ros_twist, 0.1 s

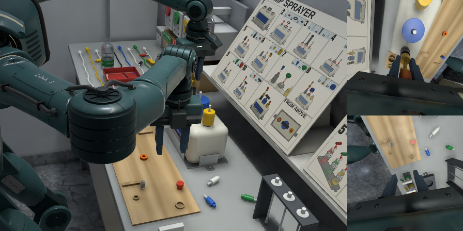R 395 -273 188, 0 -1 -100, 99 -14 0, 44. L 578 43 202, 0 1 -100, -100 -6 0, 25. Base. Camera 119 -933 689, 33 80 -50, 94 -35 7

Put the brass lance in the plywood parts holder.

right_twist: {linear: {x: 0.000, y: 0.000, z: 0.000}, angular: {x: 0.00, y: 0.00, z: 0.00}}
right_gripper: {position: 0.044}
left_twist: {linear: {x: 0.006, y: -0.003, z: 0.020}, angular: {x: 0.00, y: -0.02, z: 0.11}}
left_gripper: {position: 0.015}
cmd_vel: {linear: {x: 0.000, y: 0.000}, angular: {z: 0.00}}
